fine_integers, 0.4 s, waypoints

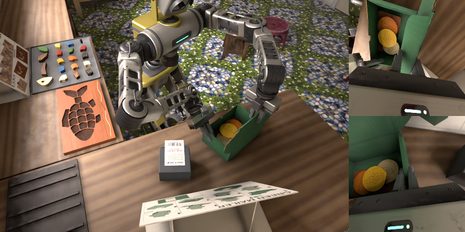R 427 -154 64, 72 -6 -69, -8 -100 0, 9. L 532 -35 181, 0 0 -100, 100 -7 0, 22. Base. Camera 703 -662 867, -44 46 -77, 72 70 0
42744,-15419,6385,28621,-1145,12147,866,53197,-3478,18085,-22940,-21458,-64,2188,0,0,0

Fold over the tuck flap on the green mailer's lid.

42743,-15406,6383,28620,-1099,12146,45,53209,-3466,18042,-22953,-21474,-129,32,-3,-2,-5
